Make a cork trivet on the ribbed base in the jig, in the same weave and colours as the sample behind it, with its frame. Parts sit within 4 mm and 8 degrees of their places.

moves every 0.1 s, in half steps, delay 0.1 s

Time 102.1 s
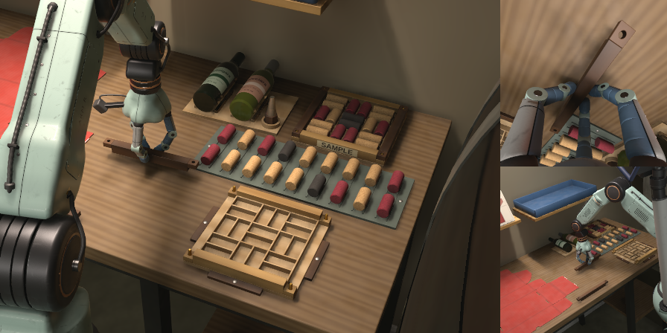C538 R457717537499600495533505594018t500479646i512509644m488509644e448599476

R514468480500488500500i499497499m502497499
R520480470500476500500
R523488464500470500500
R526494460498466501500
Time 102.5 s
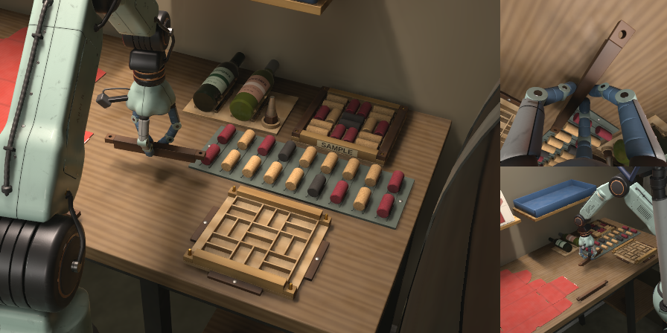C538 R460711532499600496521504598018t500479646i512509644m488509644e449593470

R527498457498464501500
R527500457500464500500
R528500456499464498500
R527500457497464499500
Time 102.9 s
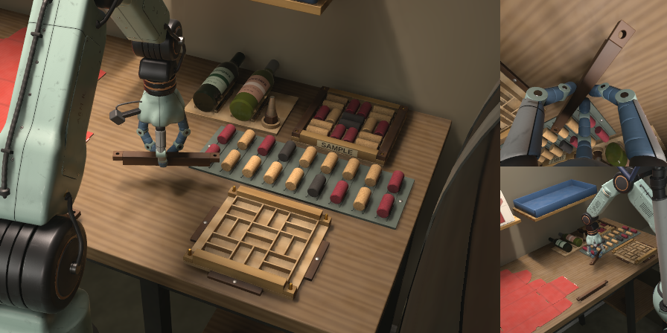C538 R466710523500600496494504600018t500479646i512509644m488509644e451589465

R527500457498464501500
R528500459500466500500
R528500456500464500500
R527500457499464498500
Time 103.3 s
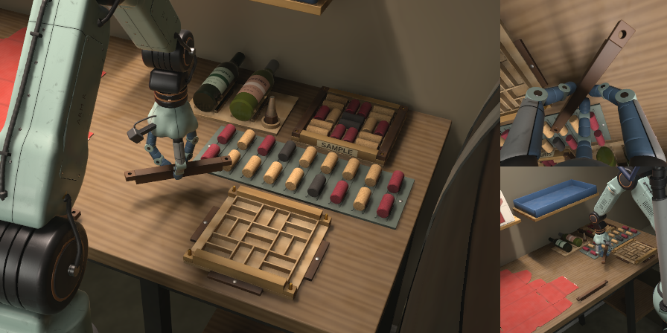C538 R473710514501600496467505594018t500479646i512509644m488509644e454585461

R527498457499464498500
R527500457500464500500
R528500456500464500500
R528500456497464499500
